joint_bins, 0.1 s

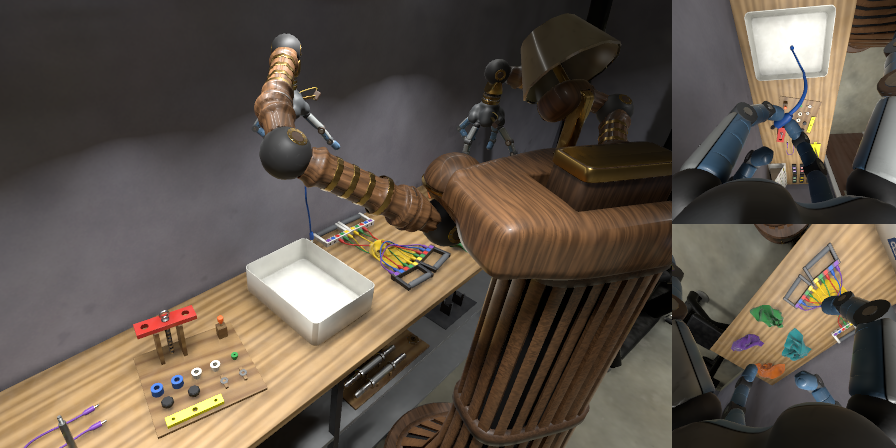R joints 47 107 -70 113 113 -100 44, 570 -152 526, 0 0 -100, 88 47 0, 163, tips 0 -148 155, 79 1 179, 0 35 132, -80 0 179. L joints 92 115 -69 100 119 -104 86, 498 568 616, 0 0 -100, -34 -94 0, 163, tips 0 149 155, 14 1 177, 0 -34 132, -15 -1 178. Torso joints 399. Base. Camera -751 799 1170, 80 -26 -54, -27 -96 5

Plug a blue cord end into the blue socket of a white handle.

128 128 128 128 128 128 128 212 128 128 128 128 128 128 128 128 128 128 128 128 128 128 128 128 128 128 128 213 128 128 128 128 128 128 128 128 128 128 128 128 128 138 107 128
